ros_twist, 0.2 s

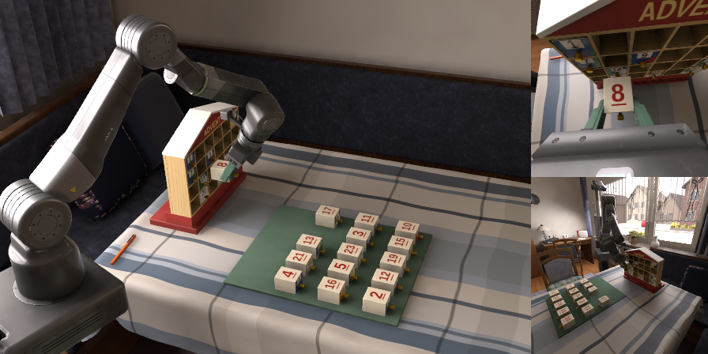R 610 -2 172, -17 49 -85, 94 34 0, 45. Base. Camera -463 -1225 1134, 60 61 -52, 69 -72 -5

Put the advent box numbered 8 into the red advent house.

twist: {linear: {x: -0.024, y: 0.068, z: 0.003}, angular: {x: 0.03, y: 0.01, z: 0.00}}
gripper: {position: 0.041}
cmd_vel: {linear: {x: 0.000, y: 0.000}, angular: {z: 0.00}}
